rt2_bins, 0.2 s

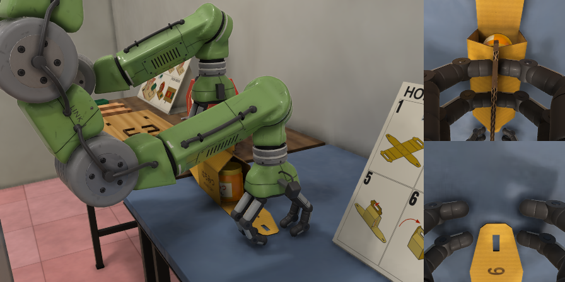R 372 -193 -2, 0 0 -100, -99 15 0, 47, tips 18 -31 131, 18 32 130, -18 31 130, -18 -31 130. L 413 68 115, -4 0 -100, 99 -16 -4, 0, tips 19 8 131, 18 -7 129, -18 -5 128, -18 6 128. Base. Camera -110 -845 439, 47 83 -29, 86 -51 -8

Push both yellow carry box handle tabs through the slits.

0 128 128 128 128 128 128 177 128 134 128 128 124 128 128 124 128 128 132 128 128 128 128 128 128 128 255 128 128 128 128 128 128 128 128 128 128 128 128 128 128 128
